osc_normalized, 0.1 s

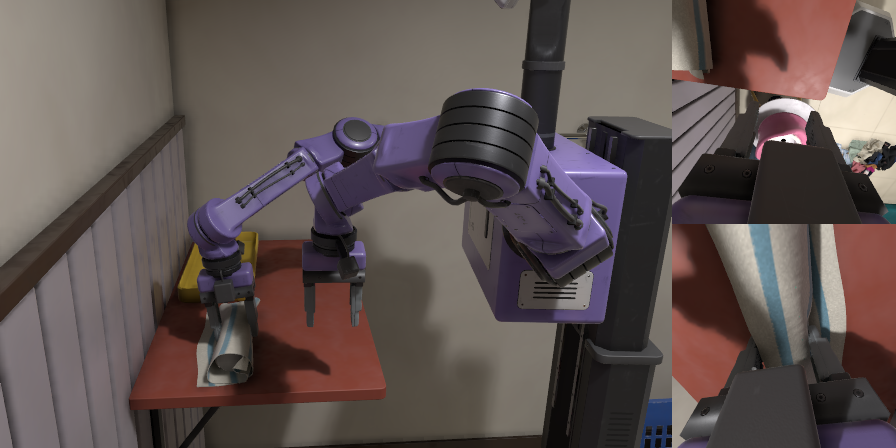R 565 12 811, -14 -1 -99, 99 9 -14, 56. L 382 141 910, 1 -9 -100, -100 -9 -1, 60. Base. Camera 351 1021 1356, 3 -95 -31, -100 -3 1

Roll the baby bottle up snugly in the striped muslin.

[0.000, 0.000, 0.000, 0.000, 0.000, 0.000, -0.05, 0.026, -0.005, -0.001, 0.000, 0.000, 0.000, -0.27, 0.000, 0.000, 0.000]
